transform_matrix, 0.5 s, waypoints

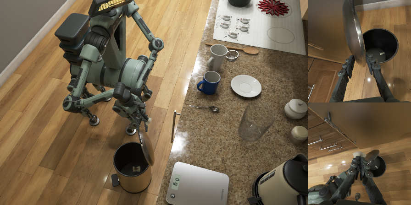R 426 -468 789, 43 11 -90, -38 -88 -29, 2. L 373 -376 509, 33 -58 -75, -92 -38 -11, 34. Camera 680 -1147 1881, -17 58 -80, 96 28 0
right matrix: 0.818 -0.385 0.427 0.426 -0.468 -0.877 0.107 -0.468 0.333 -0.288 -0.898 0.789; gripper: 0.002
left matrix: 0.216 -0.920 0.327 0.373 -0.724 -0.376 -0.578 -0.376 0.655 -0.112 -0.747 0.509; gripper: 0.034

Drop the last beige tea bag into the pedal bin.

right matrix: 0.814 -0.495 0.303 0.363 -0.499 -0.864 -0.070 -0.514 0.296 -0.094 -0.950 0.690; gripper: 0.005
left matrix: 0.211 -0.932 0.296 0.370 -0.725 -0.352 -0.592 -0.377 0.656 -0.089 -0.750 0.508; gripper: 0.020
